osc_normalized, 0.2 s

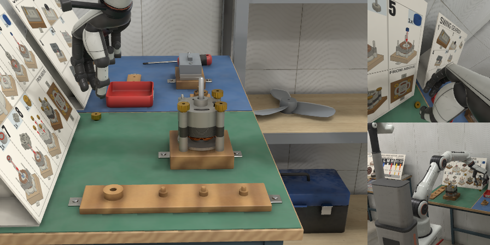R 816 -209 80, 0 0 -100, 44 -90 0, 37, tips 21 37 176, 34 95 178, 9 96 178, -14 57 94, -30 55 85. Camera 729 882 450, -9 -92 -39, -100 10 0

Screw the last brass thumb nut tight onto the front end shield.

[0.007, 0.004, -0.196, 0.000, 0.000, 0.000, 0.46, 0.000, 0.000, 0.000, 0.000, 0.000, 0.000, 0.000, 0.000, 0.000, 0.000, 0.000, 0.000, 0.000, 0.000, 0.000]
